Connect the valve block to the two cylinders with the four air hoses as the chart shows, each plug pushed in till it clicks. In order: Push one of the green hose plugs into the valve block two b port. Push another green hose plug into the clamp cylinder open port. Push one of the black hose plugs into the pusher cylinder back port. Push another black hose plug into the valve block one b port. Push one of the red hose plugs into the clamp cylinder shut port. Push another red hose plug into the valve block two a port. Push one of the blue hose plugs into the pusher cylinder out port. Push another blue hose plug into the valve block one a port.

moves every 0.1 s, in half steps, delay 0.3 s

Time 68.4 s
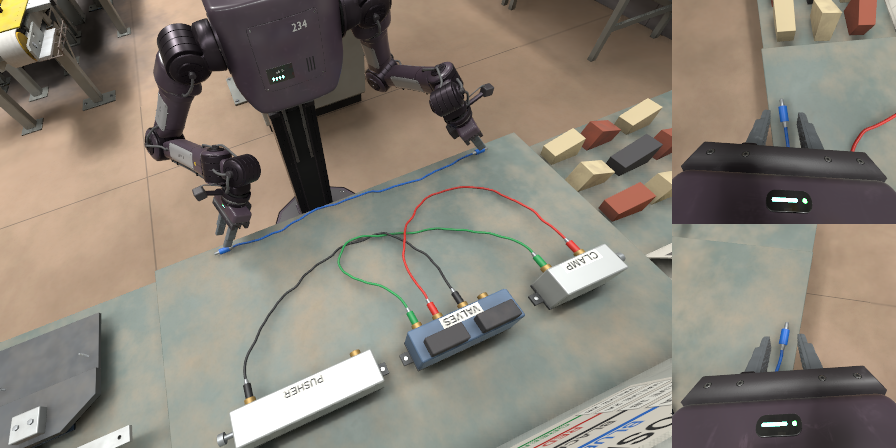C557 R402685358453581464440500580038e356660428 L584685432558581510517500401038e517668500

hold
R489522494500506500500 L506522503
R481542488500508500500 L513546505
R485544490500506500500 L511548503
R493536496 L506536503
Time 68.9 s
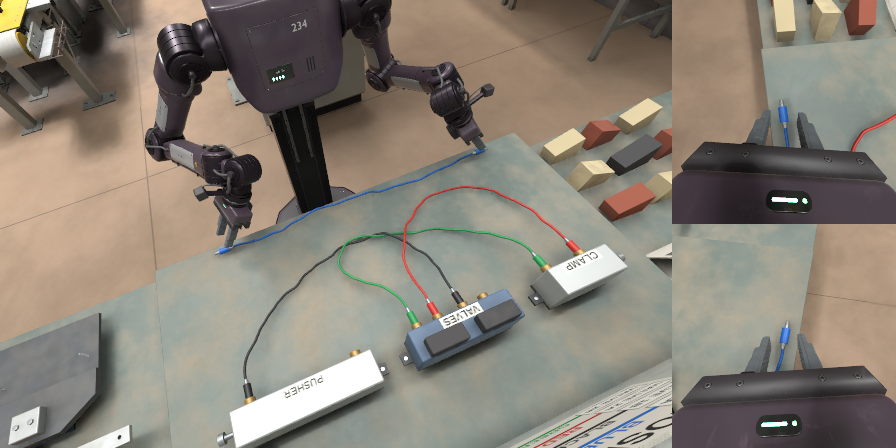C557 R403685358453581464440500580038e356660427 L584685432558581510517500401038e517668500

R497520500 L501520504
hold
hold
R499498501500500500462 L499500501500500500462
hold
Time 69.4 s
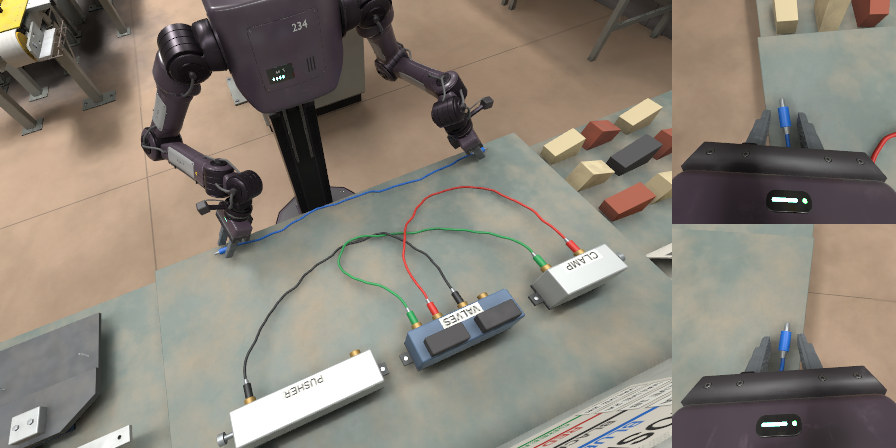C557 R400695356452581467443500582038e354658427 L586695432558580510517500401038e525663506

hold
hold
hold
hold
hold
hold
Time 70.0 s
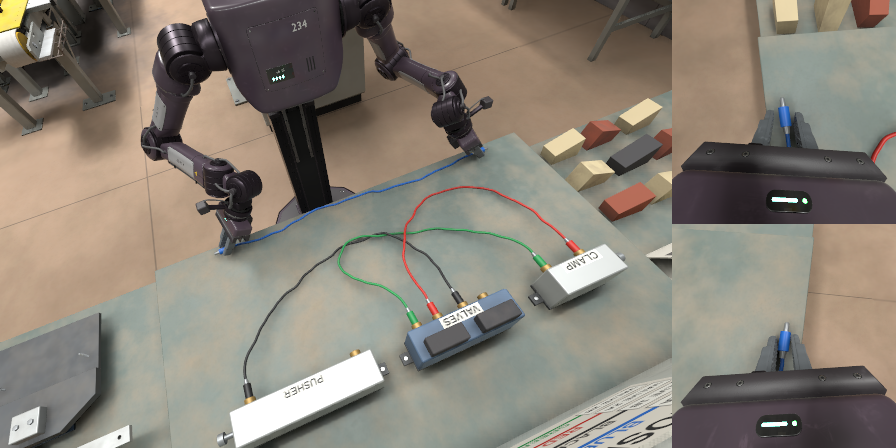C557 R400695356452581467443500582015e354658427 L586695432559580510517500401022e525663507

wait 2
R510470507500494500500 L490470498500506500500
R518442510500488500500 L480442494500512500500
R520446506500486500500 L479444490500512500500
R520462498500488500500 L482460484500512500500
R521470494497488500500 L486468480499512499500
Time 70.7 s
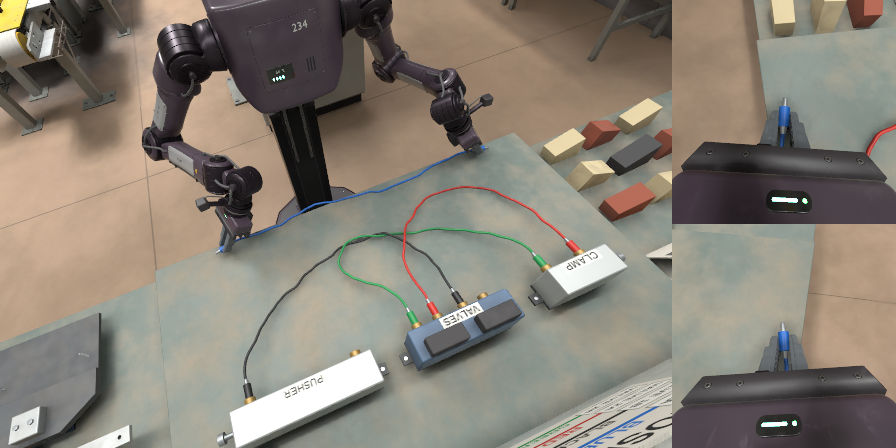C557 R401691357453581465441500580014e354659427 L585691431559581508514500401015e523664506

R523470492497488500500e501498475 L488470478499512499500
R524470494499488499500e468468437 L486470480500512500500
R536474480500480497500e475466422 L480474458500518500500
R555480459499470499500e516498444 L472478424497530500500
R572484445497466497500e545522463 L471482406499536501500
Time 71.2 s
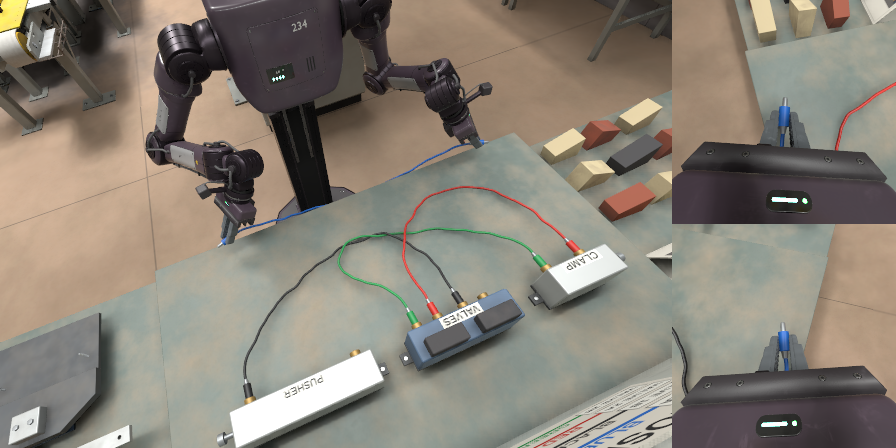C557 R408680356457581459431501573014e357661424 L581681426559580501502500400015e515669498

R579486444497464494500e552526470 L473486402499536501500
R578488446497464494500 L470490402497536500500
R575490445497462494500 L469490403497538500500
R575494445499462496500 L469492403497538500500
R576498447499464496500 L466496403497536500500
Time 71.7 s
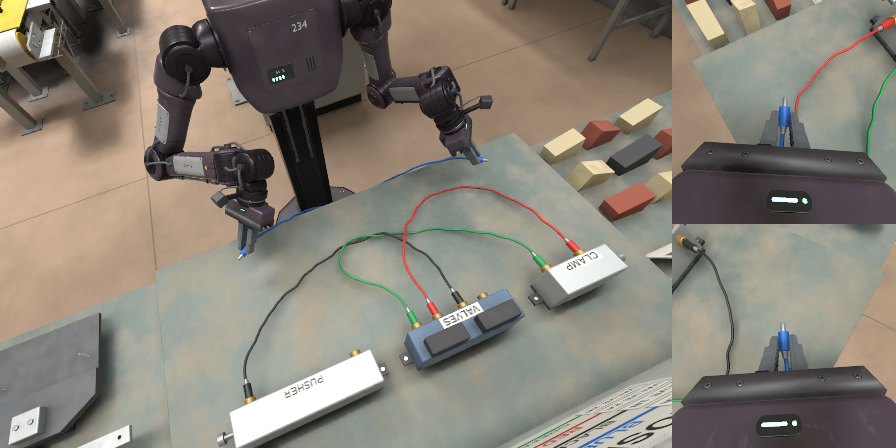C557 R425676343473581448413503550014e361660409 L574676403557581483473499404015e517673484

R576502447497464494500 L466500403499536501500
R576504447497462494500 L469504403497538503500
R576508447497462494500 L467508404497538503500
R575512448499464496500 L466510406499536501500
R576516450500464494500 L466514406497536500500
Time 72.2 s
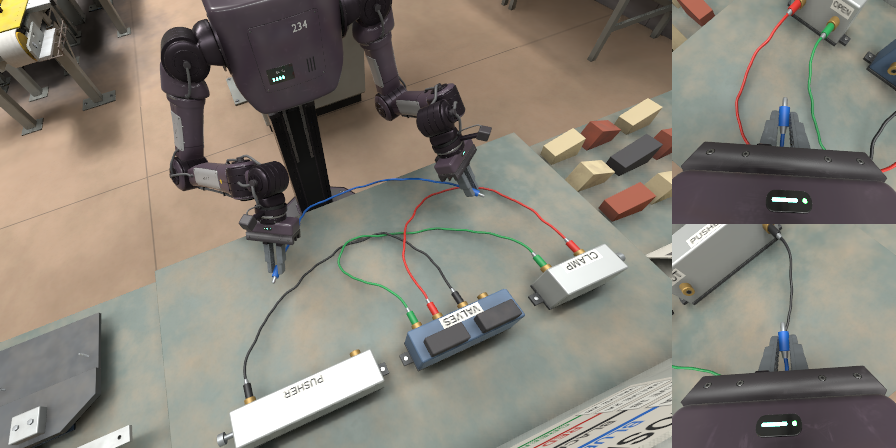C557 R447675327496581441402507517014e377666404 L565675376547581464441498419015e523672469

R576518450500462494500 L466518406499538501500
R571518452500464494500 L468518411497536503500
R565516458500468494500 L470514419497532503500
R555516462500474494500 L478512430499526501500
R543514464500480497500 L483512442499520501500
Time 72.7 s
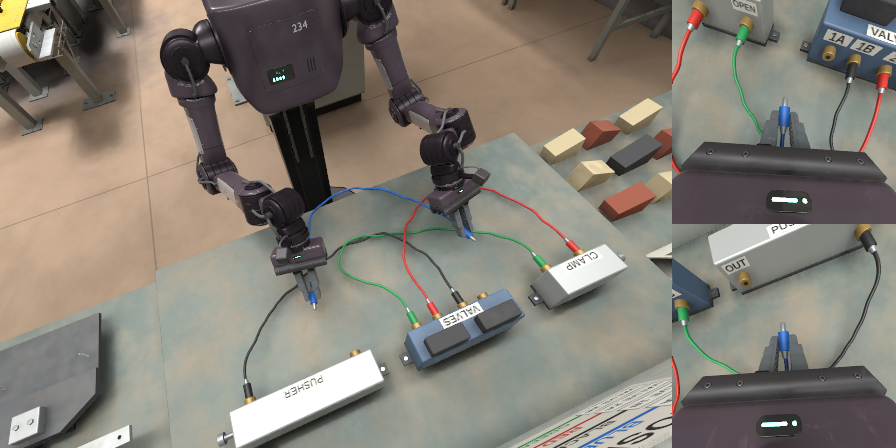C557 R468679312519581444402511482014e397669402 L556680348531581450417497445015e532667455

R532514470500486497500 L494510453499514501500
R521512472e522486479 L504510463
R512508475 L508508473
R509504478500500500500 L508504479
R506502483 L506500483
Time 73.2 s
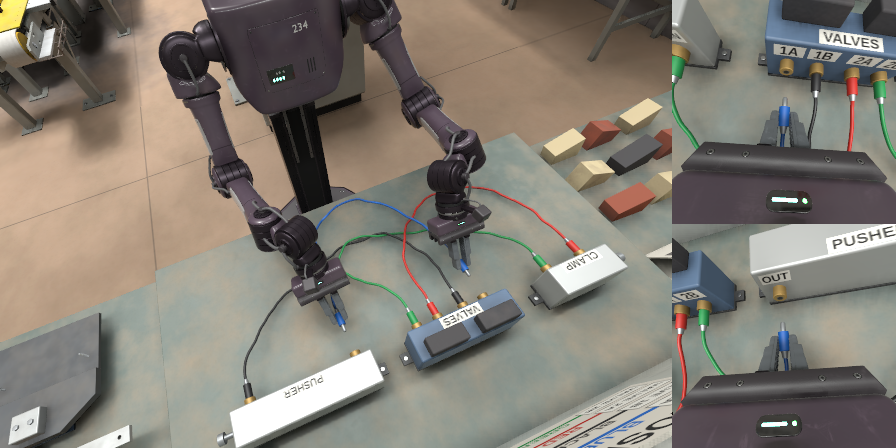C557 R481683302532580449408513463014e409666396 L552683331519581444407496462015e540660445

R503500486 L503498486
R503500489 L503498489
R503498492 L503498492e497496489
R503498494 L502498493
R502498496 L500498497
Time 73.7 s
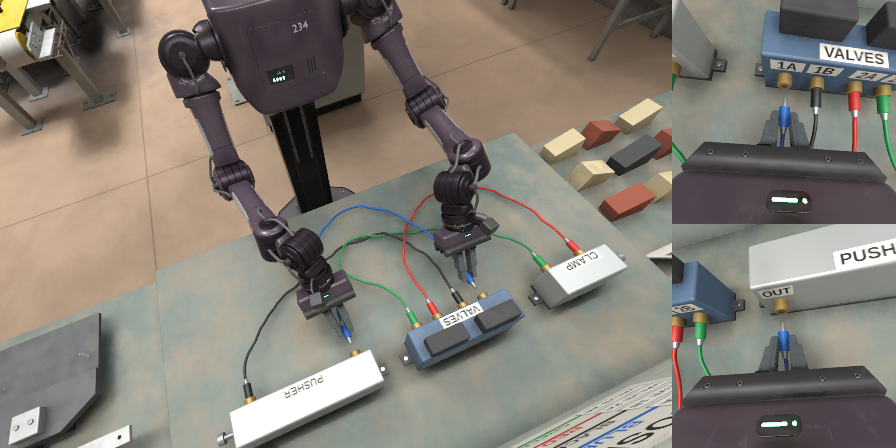C557 R484685296532580450408513463014e412663392 L554685325519581444408495462015e542657441

L499496499
L499498501
hold
hold
hold
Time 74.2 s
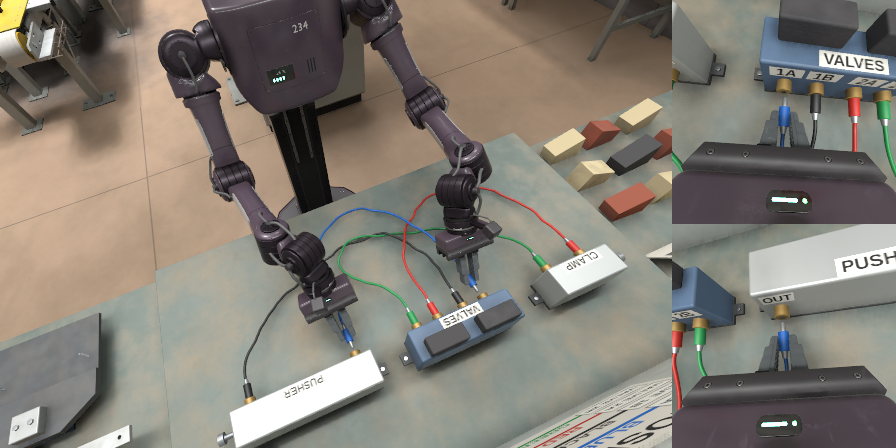C557 R485685294532580450408513463014e412662390 L555685323519580444408495462015e541656439

hold
hold
R496496501
hold
R499498501
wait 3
R500498500 L504498499
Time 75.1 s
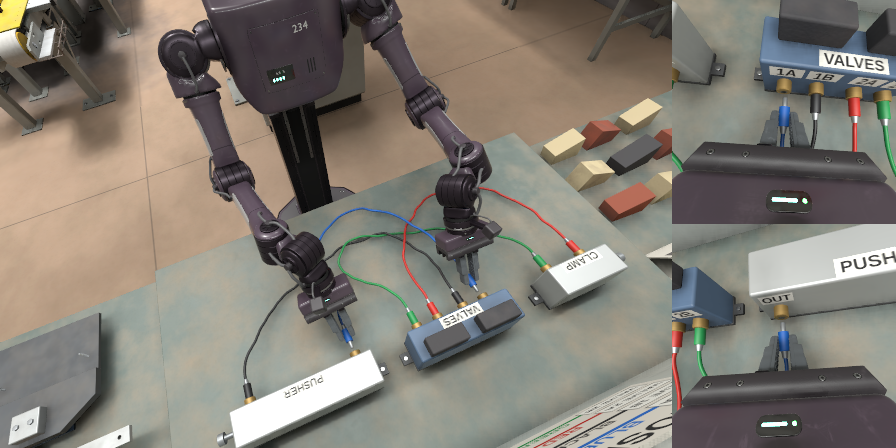C557 R484685294532580450408513463014e412662390 L555685323519581444408495462015e541656439

R503498497 L507496496
R505498490 L507496490
R505498487 L506496486
R505498487 L505498487
R505498490 L505496490
L503496492
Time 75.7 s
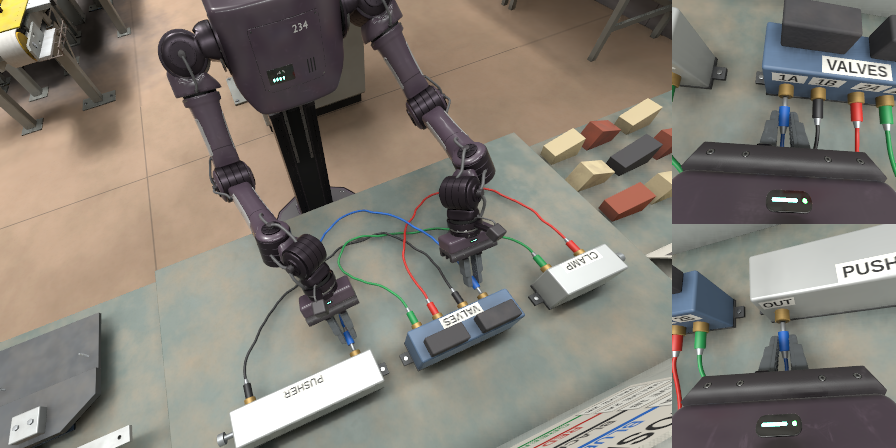C557 R485685292532580450408513463014e413661389 L557685321519581444408495462015e542655438

hold
R503498494
hold
hold
hold
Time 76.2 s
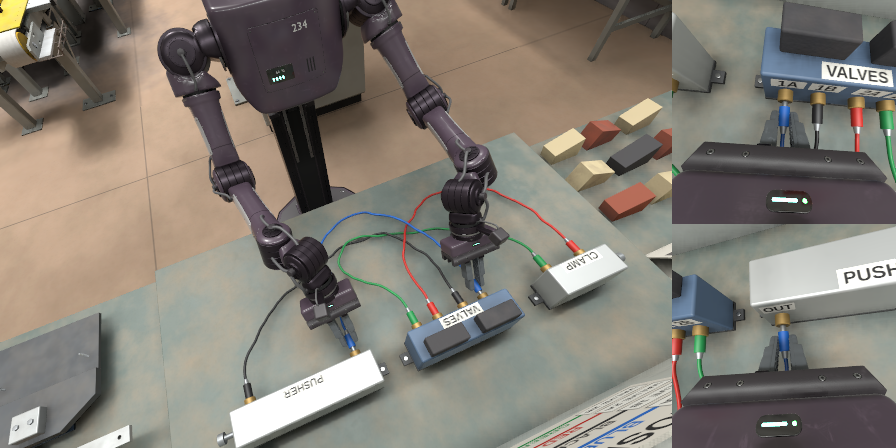C557 R486685291532581450408513463014e414659387 L557685320519581444408495462015e542653435

R505498490 L506496489
R508498479 L509496478
R511498473 L512496472
R512498472 L514498468496500498500
R511498476
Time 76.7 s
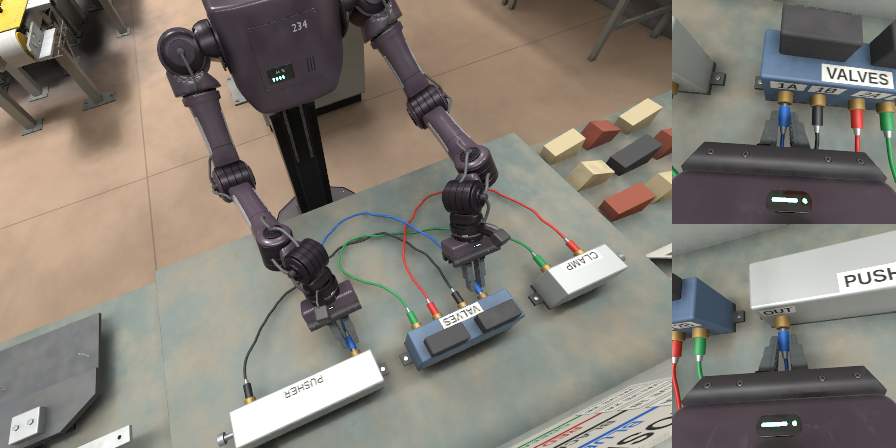C557 R486684290531581450408513463014e415659386 L558685319519581445407496462015e542653435

R509498480 L509496478
R505498490 L505496487
R501498499 L500496497
R498498504 L498496504494500500500
R498498507 L497496506
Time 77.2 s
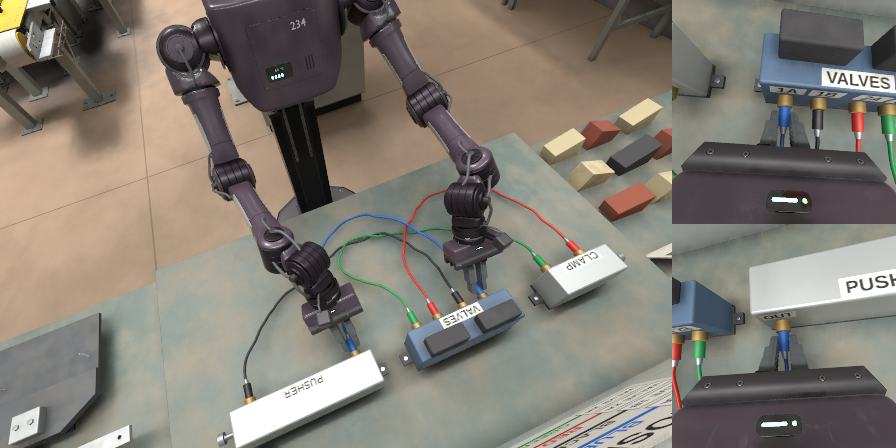C557 R487684289531582451408513463014e416656384 L558685318519582446407496463015e542650432

R498498507 L497496506
hold
R497498506
hold
R497498506500498500510 L497496506500500500510
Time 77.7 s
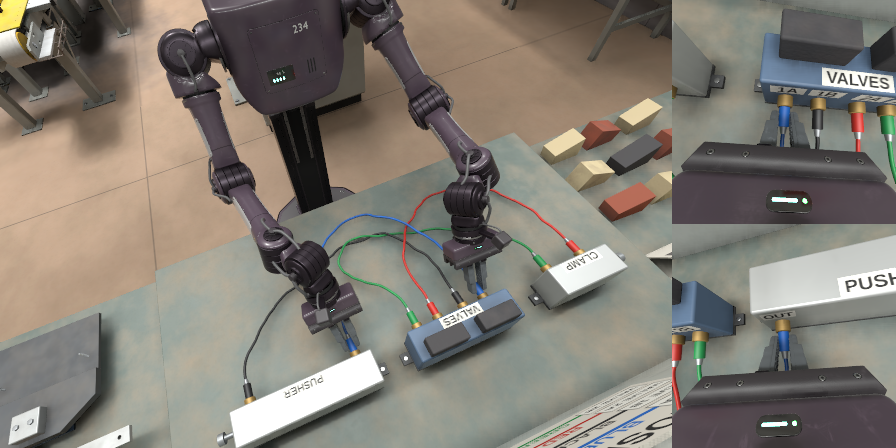C557 R487685289532580450408513463014e414658385 L558685318519581444407496463015e543652435

R498498504500498500509 L497496503500500500508
R500498503500500500513 L499496501500500500512
hold
R499498501 L499496501
hold
hold
